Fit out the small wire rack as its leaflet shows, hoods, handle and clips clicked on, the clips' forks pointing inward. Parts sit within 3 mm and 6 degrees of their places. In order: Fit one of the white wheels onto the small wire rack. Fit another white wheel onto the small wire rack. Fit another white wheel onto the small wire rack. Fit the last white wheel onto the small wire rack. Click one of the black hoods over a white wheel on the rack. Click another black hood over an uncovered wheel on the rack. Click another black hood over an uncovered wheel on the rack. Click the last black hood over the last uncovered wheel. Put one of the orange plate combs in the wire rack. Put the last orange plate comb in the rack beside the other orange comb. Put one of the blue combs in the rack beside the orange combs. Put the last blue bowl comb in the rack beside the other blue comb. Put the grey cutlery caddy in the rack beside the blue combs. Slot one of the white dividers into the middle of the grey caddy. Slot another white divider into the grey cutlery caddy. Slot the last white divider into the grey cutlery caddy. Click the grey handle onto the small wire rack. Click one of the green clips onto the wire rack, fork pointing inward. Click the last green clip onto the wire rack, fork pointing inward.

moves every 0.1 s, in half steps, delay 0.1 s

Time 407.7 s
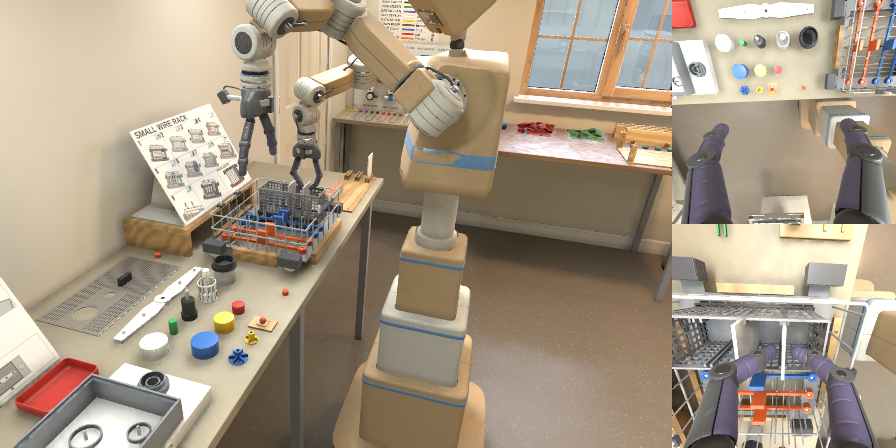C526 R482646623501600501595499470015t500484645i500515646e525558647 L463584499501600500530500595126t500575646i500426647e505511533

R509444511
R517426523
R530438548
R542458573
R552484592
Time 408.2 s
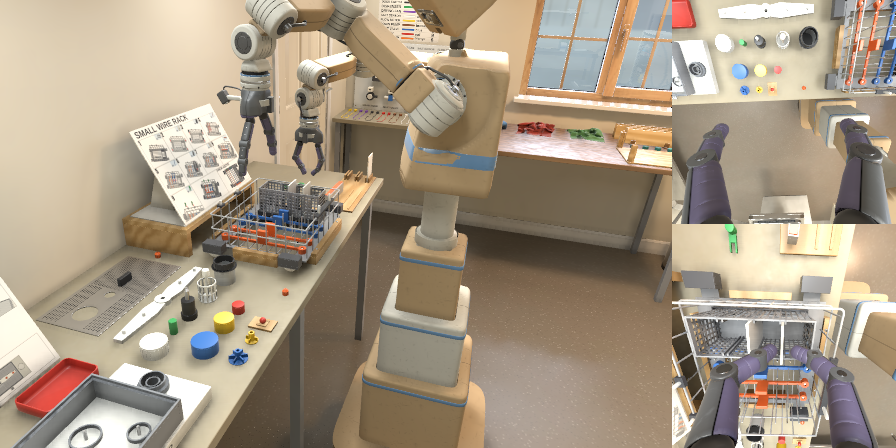C526 R484634627500600501595500470015t500484646i500515646e527549655 L463584499501600500530500595126t500575646i500426647e505511533

R555500600
R558510600
R556510599
R556510599
R556510596
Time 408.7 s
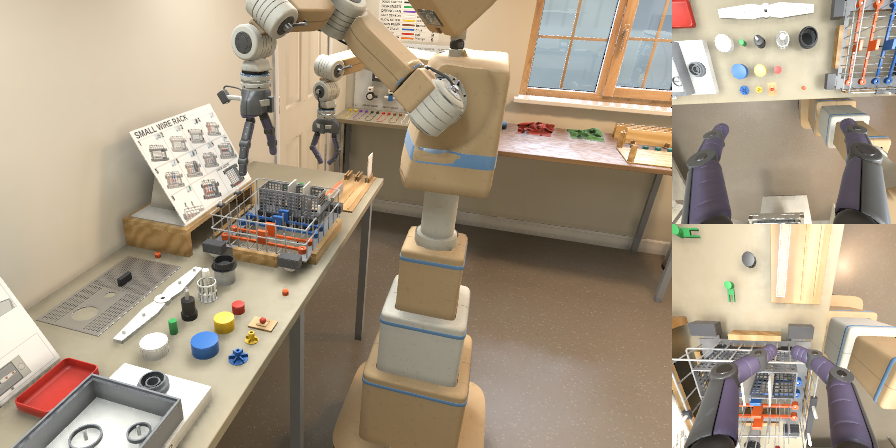C526 R497633652500600500595500470015t500484646i500515646e538549682 L463584499501600500530500595126t500575646i500426647e505511532

R556510599500500500500
R555510598
R555510598
R555510598
R553508596500500500500
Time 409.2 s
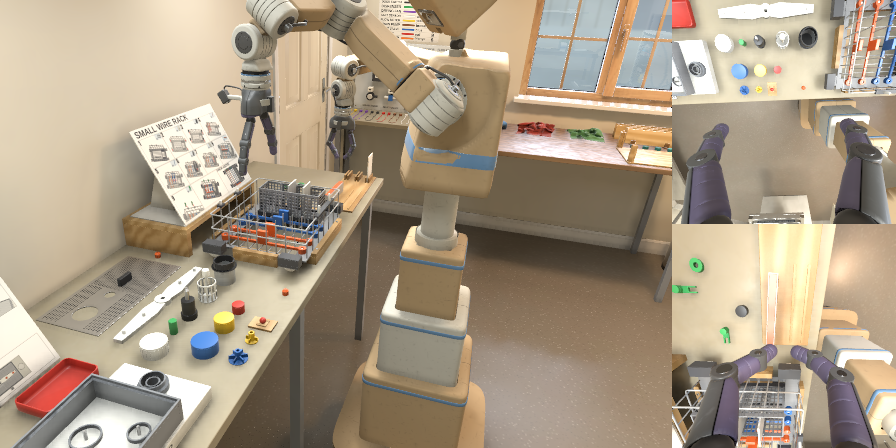C526 R511637678500600500595500470015t500484646i500515646e556551701 L463584499501600500530500595126t500575646i500426647e505511532

R554508599
R553508596
R553510596
R553510596
R555510598501500501500
